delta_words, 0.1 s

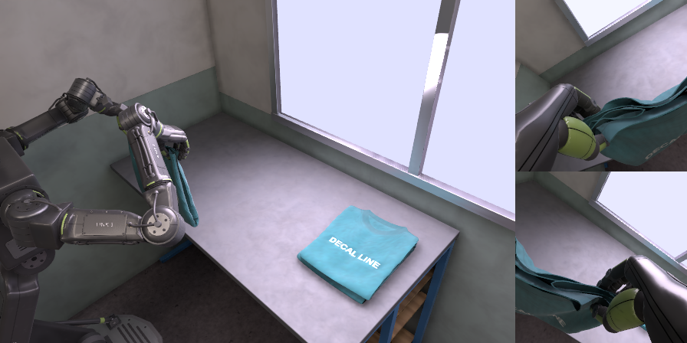R -315 662 992, -11 99 10, 67 0 75, 5, tips 16 38 123, 21 58 125, 4 59 125, -12 55 121, -28 57 109. L -466 664 1126, 8 99 -10, -67 -2 -74, 5, tips 16 -38 123, 21 -58 125, 4 -58 125, -12 -55 122, -28 -56 110. Base. Camera 1061, -5 60 80, 100 7 0

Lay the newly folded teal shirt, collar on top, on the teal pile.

R left 1 up 4 near 17 tipnear 1 ccw 1 close 5t500508498i499494499m500498499r500500500l500499500 L left 4 up 4 near 19 ccw 1 tipleft 1 close 5t501492497i500505498m500502499r500500500l500500500 B500500500
